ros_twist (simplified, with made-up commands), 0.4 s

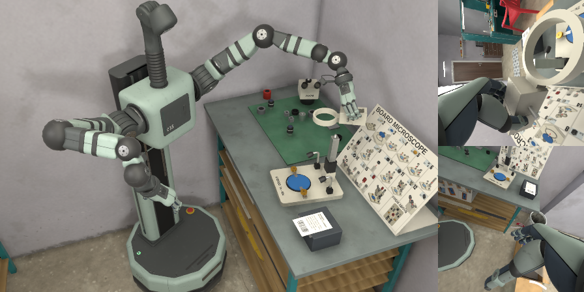R 378 -305 254, -48 5 -88, 71 60 -36, 81, tips 13 -10 103, 18 89 104, 3 90 105, -11 90 102. L 639 421 305, 48 26 -84, -46 89 1, 39, tips 12 -13 105, 18 -65 105, 4 -65 105, -10 -65 102. Base. Camera 1129 -821 1209, -53 56 -64, 74 67 -4

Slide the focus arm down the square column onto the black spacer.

right_twist: {linear: {x: 0.001, y: -0.003, z: -0.001}, angular: {x: 0.00, y: 0.00, z: 0.00}}
right_gripper: {position: 0.081}
right_thumb: {thumb_x: 0.000, thumb_y: 0.000, thumb_z: 0.000}
right_index: {index_x: 0.000, index_y: 0.000, index_z: 0.000}
right_middle: {middle_x: 0.000, middle_y: 0.000, middle_z: 0.000}
right_ring: {ring_x: 0.000, ring_y: 0.000, ring_z: 0.000}
left_twist: {linear: {x: -0.060, y: -0.210, z: -0.003}, angular: {x: 0.01, y: 0.08, z: 0.77}}
left_gripper: {position: 0.025}
left_thumb: {thumb_x: 0.000, thumb_y: 0.000, thumb_z: 0.000}
left_index: {index_x: 0.000, index_y: 0.000, index_z: 0.000}
left_middle: {middle_x: 0.000, middle_y: 0.000, middle_z: 0.000}
left_ring: {ring_x: 0.000, ring_y: 0.000, ring_z: 0.000}
cmd_vel: {linear: {x: 0.000, y: 0.000}, angular: {z: 0.000}}
